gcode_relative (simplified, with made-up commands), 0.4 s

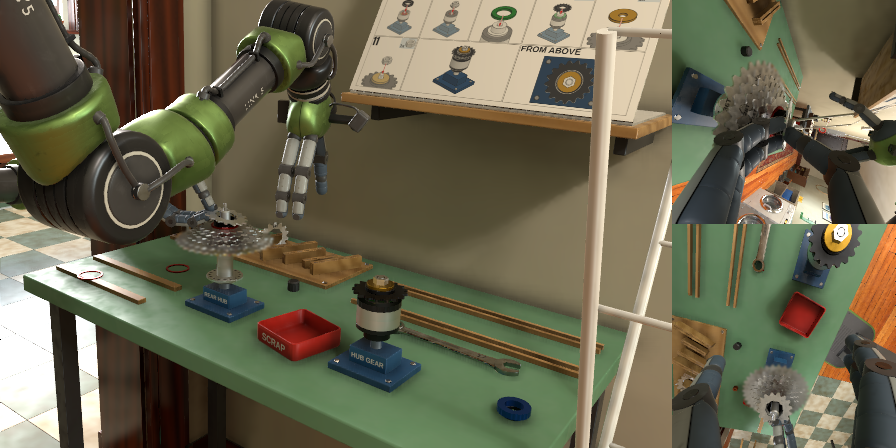R 584 12 200, 0 0 -100, -79 -61 0, 126, tips 0 -75 146, 12 74 147, -12 74 147. L 500 164 153, 66 -63 -40, 28 -28 92, 0, tips 0 7 144, 12 -6 146, -12 -6 146. Base. Camera 50 -757 435, 58 76 -28, 80 -60 5

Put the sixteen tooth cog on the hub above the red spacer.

T2 G91 G1 X0.1 Y0.3 Z-2.3 A4.2 B4.5 C0.1 S0.5
